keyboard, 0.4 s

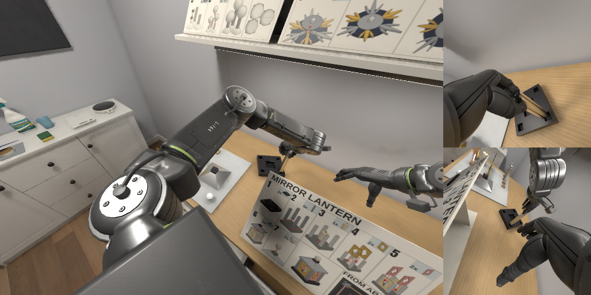R 411 421 242, 0 100 0, -45 0 89, 81, tips 13 -10 103, 18 89 104, 3 90 105, -11 90 102, -24 88 86. L 309 498 472, 4 100 5, 8 5 -100, 9, tips 14 -29 104, 17 -53 105, 3 -48 105, -10 -46 102, -23 -48 92. Base. Head 52 44. Camera 662, 0 69 72, 100 0 0

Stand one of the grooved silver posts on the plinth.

L> a1 f4 k1 e4 l1 x9
